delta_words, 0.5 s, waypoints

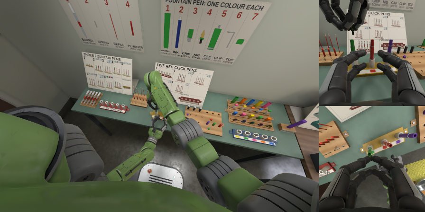R -28 696 421, 1 100 -1, 83 -1 -56, 2, tips 18 -9 147, 18 8 147, -18 6 146, -18 -6 146. L 15 775 363, 36 2 93, 93 0 -36, 25, tips 18 20 147, 18 -21 146, -18 -20 146, -18 21 147. Base. Camera 838, 0 86 52, 100 0 0

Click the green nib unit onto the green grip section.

R left 7 down 9 away 4 tipaway 0 close 1t500508497i500488495m500492496r500508496 L right 1 tipaway 0 close 1t500500500i500500500m500500500r500500500 B500500500
